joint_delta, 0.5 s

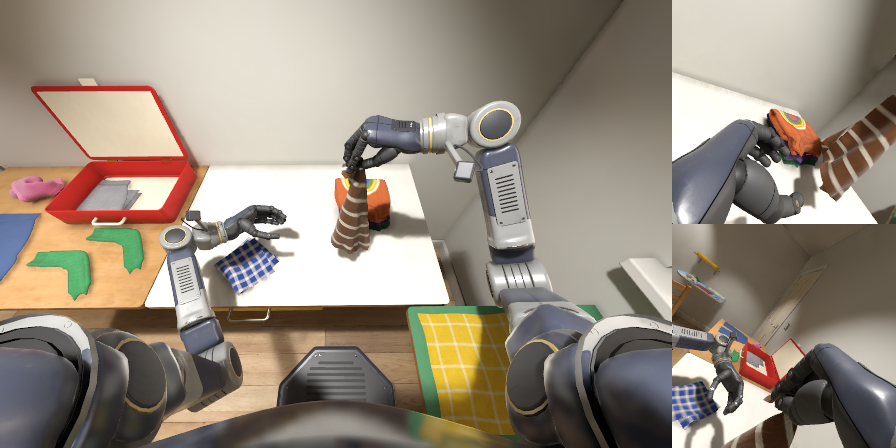R joints 34 54 -39 99 97 -78 -35, 463 -31 1127, 10 58 -81, 14 80 59, 0, tips 12 43 124, 21 47 124, 2 49 126, -12 47 122, -28 49 110. L joints 36 13 -8 85 78 -90 -2, 464 162 915, -14 -94 -30, -99 14 0, 47, tips 15 -16 124, 21 -78 125, 4 -78 126, -12 -78 122, -28 -80 109. Torso joints 578. Base. Head 0 54. Camera 106 0 1429, 58 0 -81, 0 -100 0

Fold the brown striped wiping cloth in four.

R457551509409574424418500t508537479i497481489m503488494r500500500l500501499 L500500500500500500500501t500500501i500500501m500500500r500500500l500500500 B500500500 E501500
